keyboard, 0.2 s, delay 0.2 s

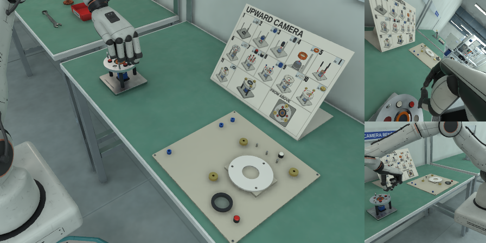R -184 598 943, 7 99 -8, 69 -11 -72, 0, tips 25 49 155, 26 79 157, 9 62 98, -14 58 87, -30 57 79. Camera 720, 0 68 73, 100 0 0

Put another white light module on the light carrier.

> a23 r5 w34 q1
